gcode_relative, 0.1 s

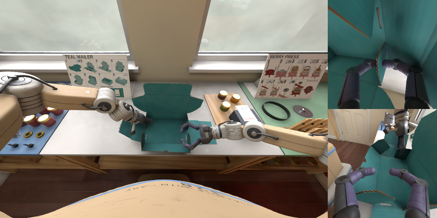R 323 -80 895, 4 95 -32, 99 1 16, 29, tips 0 -23 130, 0 22 131. L 437 103 837, 31 -32 -89, 16 94 -29, 0, tips 0 8 126, 0 -7 131. Base. Head 0 52. Camera 93 -1 1403, 62 0 -79, 0 -100 0

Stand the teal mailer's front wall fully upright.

T1 G91 G1 X5.1 Y0.7 Z-1.3 A1.0 B0.9 C0.1 S29.2
